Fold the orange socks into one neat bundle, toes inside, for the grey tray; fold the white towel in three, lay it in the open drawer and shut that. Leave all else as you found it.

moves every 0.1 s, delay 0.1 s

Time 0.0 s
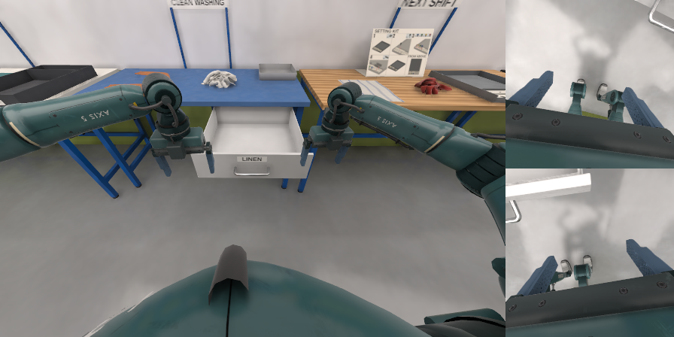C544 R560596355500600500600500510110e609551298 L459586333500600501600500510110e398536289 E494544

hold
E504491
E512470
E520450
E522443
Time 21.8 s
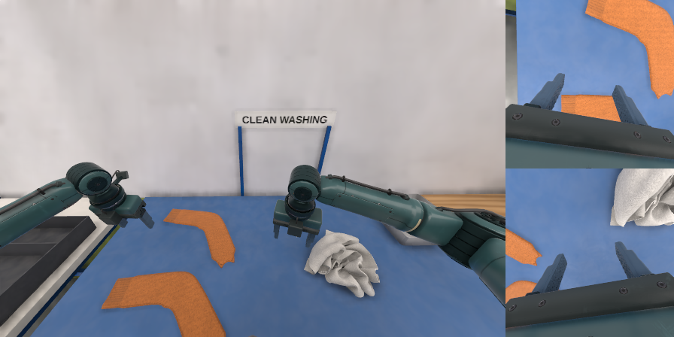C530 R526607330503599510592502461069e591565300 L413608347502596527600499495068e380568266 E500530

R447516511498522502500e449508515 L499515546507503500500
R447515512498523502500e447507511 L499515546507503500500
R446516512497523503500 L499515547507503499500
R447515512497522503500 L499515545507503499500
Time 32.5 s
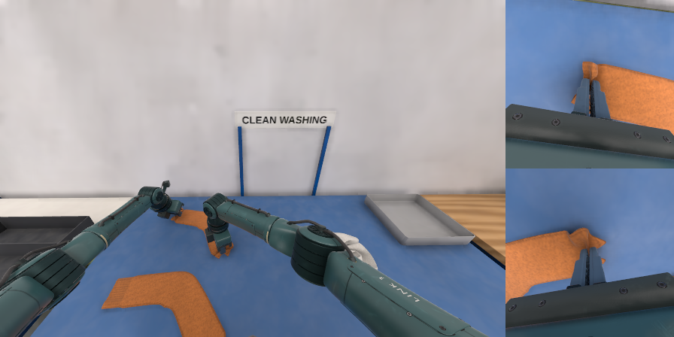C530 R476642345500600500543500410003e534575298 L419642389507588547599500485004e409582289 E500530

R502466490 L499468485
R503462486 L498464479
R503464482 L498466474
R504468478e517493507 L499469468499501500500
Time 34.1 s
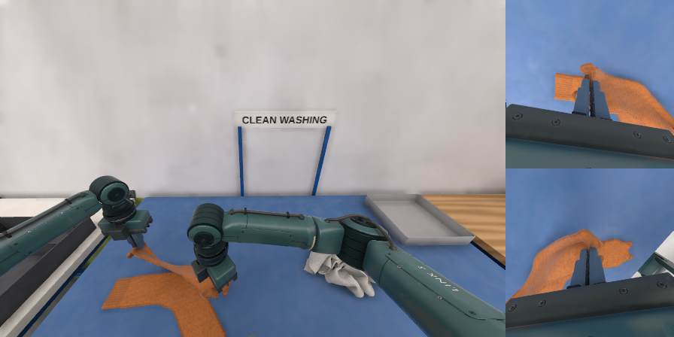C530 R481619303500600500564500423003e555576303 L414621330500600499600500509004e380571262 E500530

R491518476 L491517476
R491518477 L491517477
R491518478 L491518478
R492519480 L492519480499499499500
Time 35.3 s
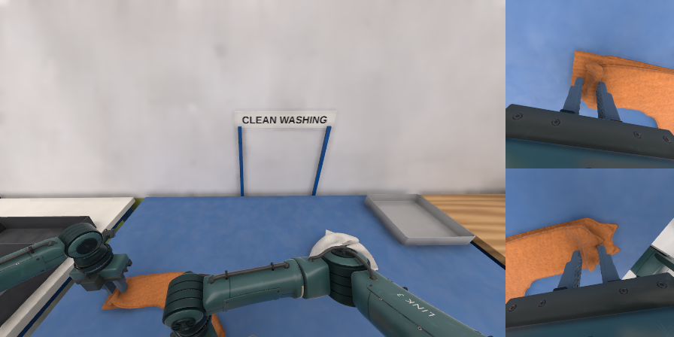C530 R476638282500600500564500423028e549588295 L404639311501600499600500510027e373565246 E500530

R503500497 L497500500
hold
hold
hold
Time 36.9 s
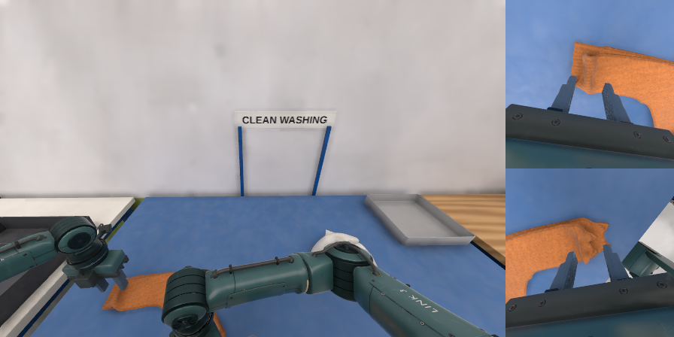C530 R479627282500600500567500426046e552584298 L409628309500600499600500507051e371561245 E500530

R538482515500476500500e539474516 L538491487500514500500
R547485518500471499500e549465516 L542497484500517500500
R549486518499469499500e552471507 L542498484500518500500
R549486518499469500500e555476499 L543498485500518500500
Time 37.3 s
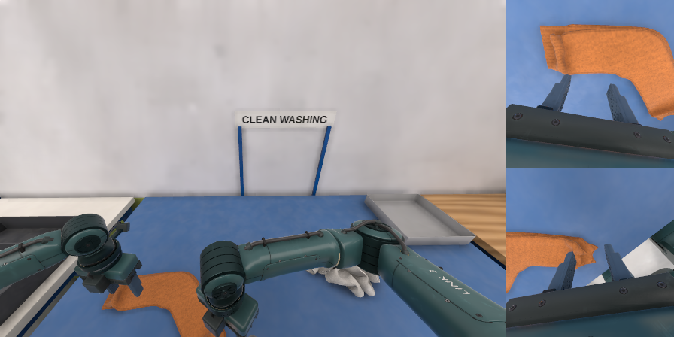C530 R494619287500600501588500452046e566574303 L423624303500600499599500488058e373565248 E500530

R549487518500469500500 L543499484500518500500
R550487519500468499500 L543499484500518500500
R549487518500469499500 L542499484500518500500
R550487519500469500500 L543499484500518499500
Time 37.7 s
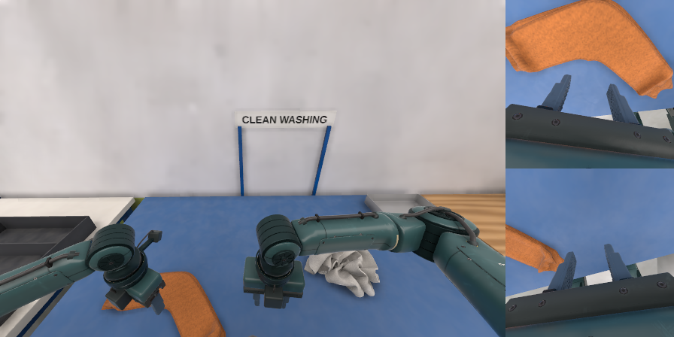C530 R519613297500600500600500504046e596562298 L445624296499600500591500458058e382578259 E500530

R549487518499469500500 L543498485500518499500e527520528
R548487518500469499500 L542498485500518500500e528510534
R546487518500470499500 L540499485500517500500e528502536
R544488516500472499500 L537499486500516500500e528498535
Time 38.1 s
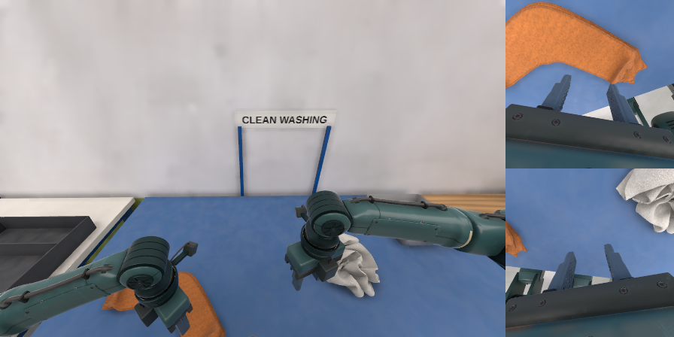C530 R540607305500600500587500549046e615555286 L464623289500600501575501434058e394584274 E500530

R533491512500479500500 L528499489499512500500e522495529
R520495508500486500500 L517499493499507500500e514493520
R509498504500493499500 L508500497e506495510
L502500499500501499500
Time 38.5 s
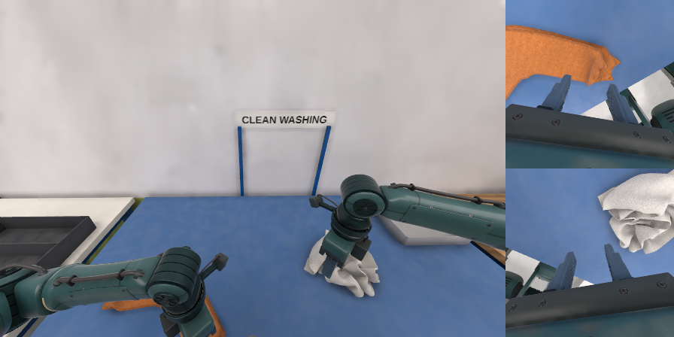C530 R552603309499600500571501570046e621552279 L474622285499600500565501424058e401582282 E500530

L500500500
hold
L500501500
L500506500
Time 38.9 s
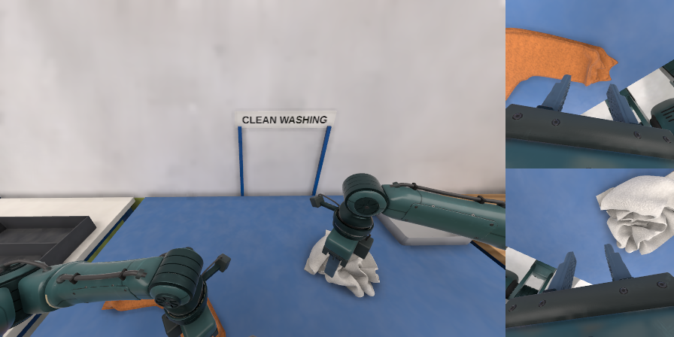C530 R553603309500600500570500571046e621552279 L475623285500600500564500423058e401582283 E500530

L501513500
L501522501500499500500
L501529501
L501529500499499500500
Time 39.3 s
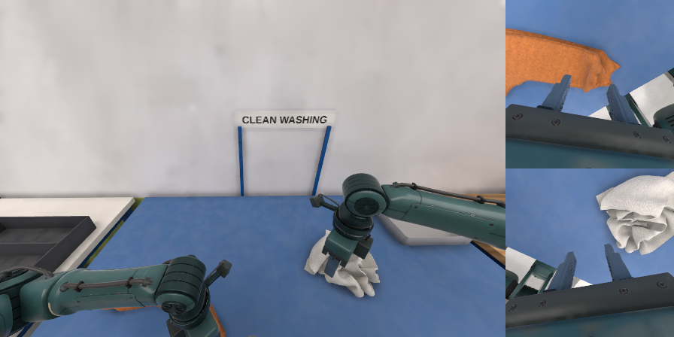C530 R553603309500600500570500571046e621552279 L476632285500600500565500424058e401585280 E500530

L501525500
L501518500
L500511500
L500505500
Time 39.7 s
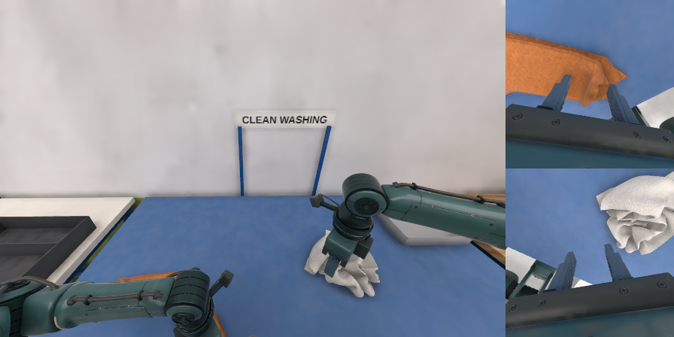C530 R553603309500600500570500571046e621552279 L476640285500600499565500424058e401588278 E500530

hold
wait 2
L500501500
L500502500
L500503500
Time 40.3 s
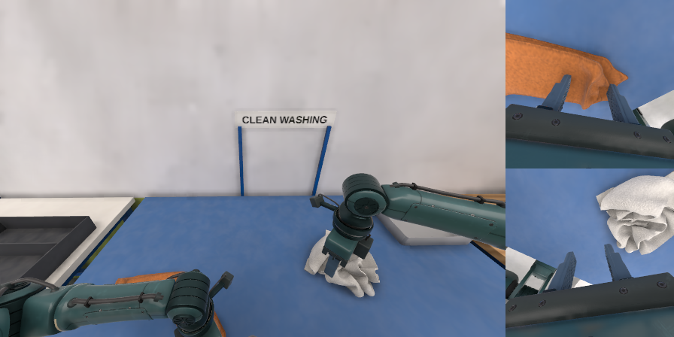C530 R553603309500600500570500571046e621552279 L476641285500600500565500424058e401588277 E500530

L500504500
L500504500
L500503500
L500503500
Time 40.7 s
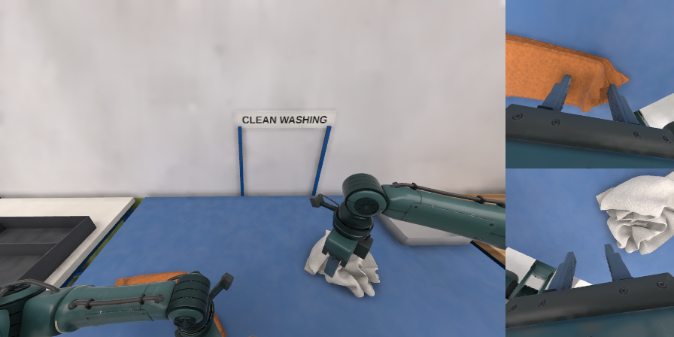C530 R553603309500600500570500571046e621552279 L476642285500600500565500424058e401588277 E500530

L500504500
L500503500500500500490
L500503500500500500490
hold
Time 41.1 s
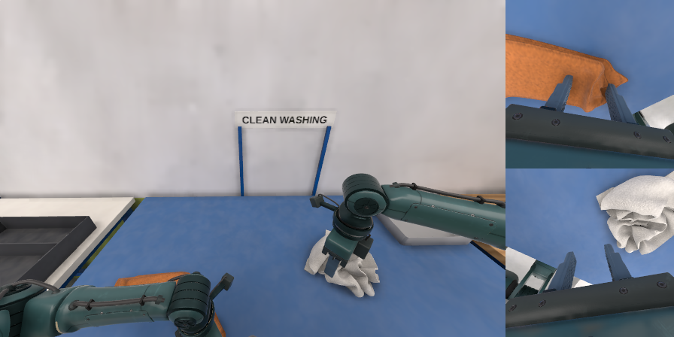C530 R553603309500600500570500571046e621552279 L476643285500600500565501424049e401588277 E500530

L500503499499500499503
L500504499499500499494
L500503499
hold
